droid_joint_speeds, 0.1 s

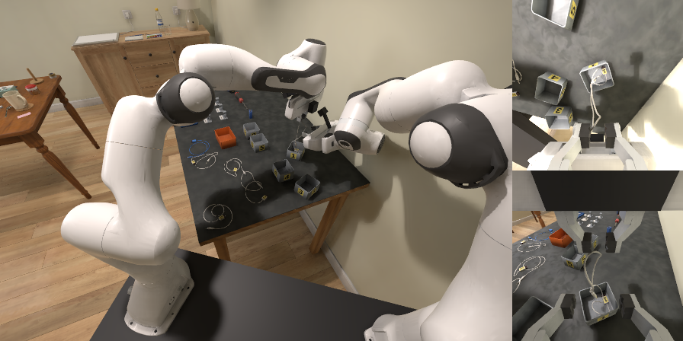R joints 34 25 -11 112 125 43 -141, 684 -26 169, 50 81 -31, 85 -53 0, 50. L joints -1 47 46 70 -32 76 -79, 712 18 214, 0 0 -100, 85 -52 0, 16. Camera -87 19 714, 66 16 -73, 24 -97 0

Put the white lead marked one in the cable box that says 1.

[0.04, 0.13, 0.03, -0.16, 0.07, -0.06, 0.00, 0.37, 0.01, 0.01, 0.00, -0.01, 0.00, 0.01, 0.00, 0.80]
